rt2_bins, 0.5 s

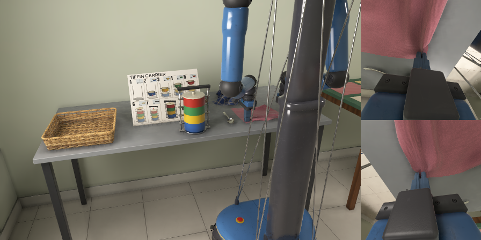R 285 -178 18, 0 1 -100, 100 -1 0, 5. L 287 45 18, 1 0 -100, -100 1 -1, 2. Base. Camera -1108 702 715, 89 -17 -42, -21 -98 -4

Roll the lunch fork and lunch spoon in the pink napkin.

0 126 128 128 127 128 128 206 125 128 128 129 128 128 206 128 128 128
